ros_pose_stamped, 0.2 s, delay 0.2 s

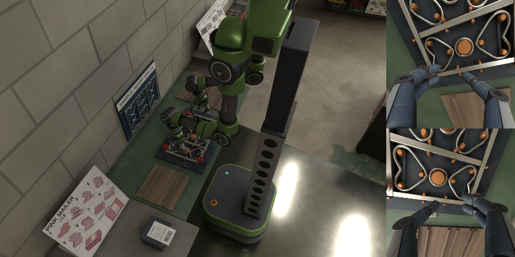R 363 -110 879, 15 6 -99, 94 31 16, 42, tips 0 -30 145, 12 29 147, -12 29 146. L 369 184 878, 15 -4 -99, -91 38 -15, 42, tips 0 30 145, 12 -29 147, -12 -29 146. Base. Camera -174 1029 2211, 29 -58 -76, -91 -42 -4
right_pose: {position: {x: 0.3629, y: -0.1100, z: 0.8790}, orientation: {x: 0.584, y: 0.808, z: 0.067, w: 0.045}}
right_gripper: {position: 0.0419}
right_thumb: {thumb_x: 0.0000, thumb_y: -0.0299, thumb_z: 0.1453}
right_index: {index_x: 0.0115, index_y: 0.0289, index_z: 0.1466}
right_middle: {middle_x: -0.0115, middle_y: 0.0291, middle_z: 0.1462}
left_pose: {position: {x: 0.3691, y: 0.1836, z: 0.8777}, orientation: {x: -0.553, y: 0.830, z: -0.057, w: 0.052}}
left_gripper: {position: 0.0417}
left_thumb: {thumb_x: 0.0000, thumb_y: 0.0302, thumb_z: 0.1454}
left_index: {index_x: 0.0115, index_y: -0.0286, index_z: 0.1466}
left_middle: {middle_x: -0.0115, middle_y: -0.0287, middle_z: 0.1462}
base: {forward: 0.0000, left: 0.0000, turn_left: 0.000}

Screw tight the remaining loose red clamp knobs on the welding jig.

right_pose: {position: {x: 0.3174, y: -0.1098, z: 0.8787}, orientation: {x: 0.194, y: 0.980, z: 0.033, w: 0.012}}
right_thumb: {thumb_x: 0.0000, thumb_y: -0.0298, thumb_z: 0.1453}
right_index: {index_x: 0.0115, index_y: 0.0287, index_z: 0.1465}
right_middle: {middle_x: -0.0115, middle_y: 0.0287, middle_z: 0.1461}
left_pose: {position: {x: 0.3276, y: 0.1840, z: 0.8774}, orientation: {x: -0.847, y: 0.530, z: -0.026, w: 0.033}}
left_thumb: {thumb_x: 0.0000, thumb_y: 0.0302, thumb_z: 0.1450}
left_index: {index_x: 0.0115, index_y: -0.0287, index_z: 0.1462}
left_middle: {middle_x: -0.0115, middle_y: -0.0286, middle_z: 0.1462}
base: {forward: 0.0002, left: 0.0000, turn_left: 0.000}
